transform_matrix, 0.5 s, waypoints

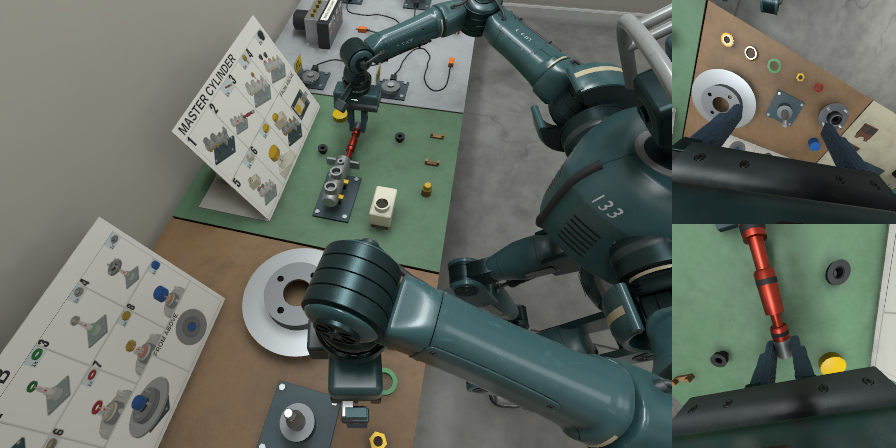R 500 -381 845, 0 0 -100, 97 -24 0, 21. L 507 305 1110, 0 0 -100, 0 100 0, 110. Base. Camera 501 428 1593, 6 -55 -83, -100 -2 -6
right matrix: 0.239 0.971 -0.003 0.500 0.971 -0.239 0.003 -0.381 0.003 -0.004 -1.000 0.845; gripper: 0.021
left matrix: -1.000 -0.001 0.000 0.507 -0.001 1.000 0.000 0.305 0.000 0.000 -1.000 1.110; gripper: 0.110
base: 0.000 0.000 0.000

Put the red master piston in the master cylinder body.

right matrix: 0.244 0.970 0.000 0.507 0.970 -0.244 0.001 -0.363 0.001 0.000 -1.000 0.864; gripper: 0.011
left matrix: -1.000 0.000 0.000 0.507 0.000 1.000 -0.001 0.305 0.000 -0.001 -1.000 1.110
